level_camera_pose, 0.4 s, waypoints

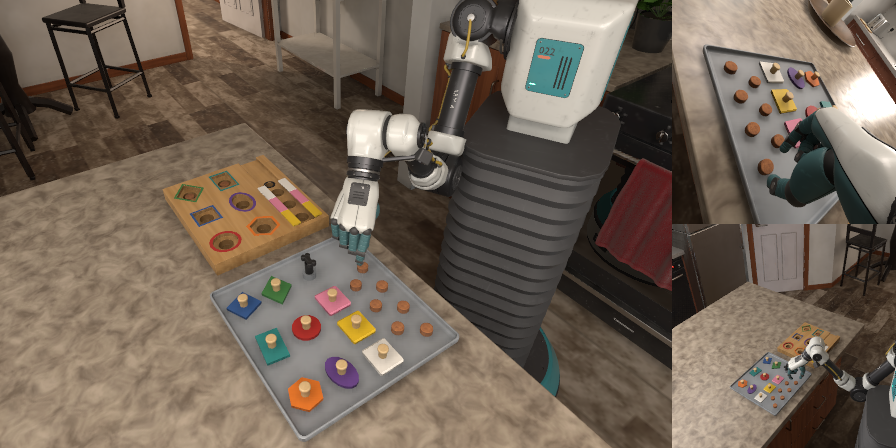R 44 609 651, 0 100 0, -24 0 -97, 18, tips 15 24 124, 15 70 125, 6 43 74, -10 40 66, -22 39 59. Base. Camera 662, -1 64 77, 100 1 0
R511652413500600500476500403018t500500500i500500500m500500500r500500500l500500500 B500500500

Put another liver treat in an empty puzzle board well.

R511660412500600500477500403017i500499500l500500499
